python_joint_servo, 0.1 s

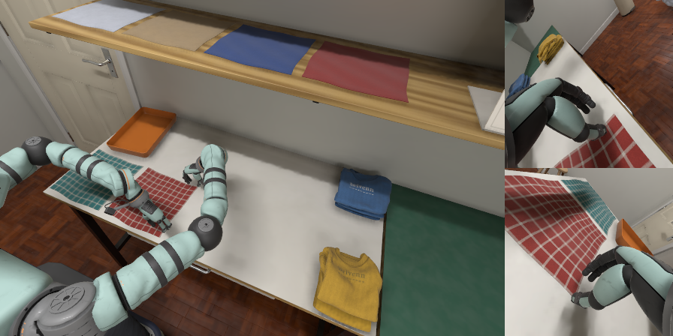R joints 87 49 -62 60 141 -87 -41, 641 -157 844, 0 0 -100, 1 100 0, 30, tips 13 18 105, 18 61 106, 3 61 105. L joints 102 27 -79 97 102 -55 17, 425 -149 844, -1 0 -100, 1 100 0, 30, tips 13 -18 104, 18 -60 105, 3 -60 105. Torso joints 143. Base. Camera 119 -574 1641, 64 22 -74, 37 -93 5
right.servo_j([1.523, 0.848, -1.081, 1.040, 2.462, -1.523, -0.708])
right.gripper.move(0.030)
right.move_thumb(0.013, 0.018, 0.105)
right.move_index(0.018, 0.061, 0.106)
right.move_middle(0.003, 0.061, 0.105)
left.servo_j([1.781, 0.467, -1.386, 1.700, 1.774, -0.951, 0.288])
left.gripper.move(0.030)
left.move_thumb(0.013, -0.018, 0.104)
left.move_index(0.018, -0.060, 0.105)
left.move_middle(0.003, -0.060, 0.105)
torso.move(0.143)
base.move(0.000, 0.000, 0.000)

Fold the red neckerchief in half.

right.servo_j([1.524, 0.846, -1.081, 1.041, 2.460, -1.521, -0.706])
right.move_index(0.018, 0.060, 0.106)
right.move_middle(0.003, 0.060, 0.105)
left.servo_j([1.781, 0.471, -1.385, 1.702, 1.776, -0.952, 0.285])
left.move_thumb(0.013, -0.017, 0.105)
